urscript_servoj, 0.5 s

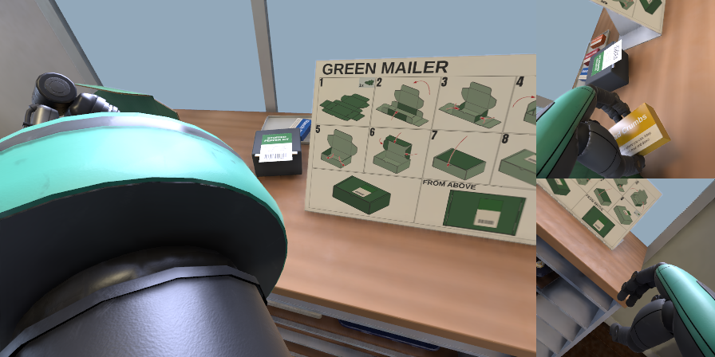R joints 51 100 -52 131 127 -29 -46, 412 -218 97, 20 27 -94, 54 77 33, 31, tips 15 24 125, 24 70 125, 6 70 125, -10 40 66, -21 39 60. L joints -46 19 101 116 99 -101 -55, 72 568 105, 4 7 -100, -98 19 -3, 46, tips 15 -12 124, 24 -73 126, 6 -73 125, -10 -42 56, -22 -42 51. Torso joints 233. Base. Head 62 38. Camera 100 76 421, 28 70 -66, 88 -47 -12
servoj([0.8818, 1.7429, -0.9088, 2.2861, 2.2145, -0.5037, -0.8009]) # right
rq_move(172) # right
set_thumb([0.015, 0.024, 0.125]) # right
set_index([0.024, 0.070, 0.125]) # right
set_middle([0.006, 0.070, 0.125]) # right
set_ring([-0.010, 0.040, 0.066]) # right
set_little([-0.021, 0.039, 0.060]) # right
servoj([-0.7974, 0.3242, 1.7656, 2.0294, 1.7311, -1.7552, -0.9589]) # left
rq_move(132) # left
set_thumb([0.015, -0.012, 0.124]) # left
set_index([0.024, -0.073, 0.126]) # left
set_middle([0.006, -0.073, 0.125]) # left
set_ring([-0.010, -0.042, 0.056]) # left
set_little([-0.022, -0.042, 0.051]) # left
set_torso([0.233])
set_base([0.000, 0.000, 0.0000])
set_head([1.0831, 0.6630])

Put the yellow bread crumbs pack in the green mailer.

servoj([0.8820, 1.7429, -0.9093, 2.2857, 2.2154, -0.5037, -0.8020]) # right
set_thumb([0.016, 0.024, 0.124]) # right
set_index([0.024, 0.071, 0.125]) # right
servoj([-0.8619, 0.4059, 1.8650, 1.7853, 1.6266, -1.6945, -0.8680]) # left
rq_move(170) # left
set_thumb([0.016, -0.027, 0.123]) # left
set_index([0.023, -0.065, 0.124]) # left
set_middle([0.006, -0.065, 0.123]) # left
set_ring([-0.011, -0.043, 0.056]) # left
set_little([-0.021, -0.042, 0.051]) # left
set_base([0.000, 0.000, -0.0001])
set_head([1.0820, 0.6631])
